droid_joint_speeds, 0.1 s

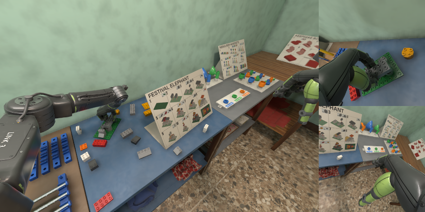R joints 92 67 -56 114 -101 97 -138, 451 -308 356, -1 0 -100, 100 1 -1, 96, tips 15 -12 123, 21 106 124, 4 106 125, -13 107 122, -28 104 102. L joints 85 38 -106 69 62 -92 125, 567 378 61, 0 0 -100, -2 -100 0, 27, tips 14 -27 124, 23 -68 125, 6 -68 125, -10 -43 56, -22 -42 51. Torso joints 398. Base. Camera 107 14 596, 75 13 -65, 17 -99 0

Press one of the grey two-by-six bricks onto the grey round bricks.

[0.00, 0.00, 0.00, 0.00, 0.00, 0.00, 0.00, 0.00, 0.000, 0.000, 0.000, 0.000, 0.000, 0.000, 0.000, 0.000, 0.000, 0.000, 0.000, 0.000, 0.000, 0.000, 0.000, -0.04, 0.00, 0.00, -0.01, -0.02, 0.03, 0.01, 0.88, 0.000, 0.000, 0.000, 0.000, 0.000, 0.000, 0.000, 0.000, 0.000, 0.000, 0.000, 0.000, 0.000, 0.000, 0.000, 0.000, 0.000, 0.000, 0.00]
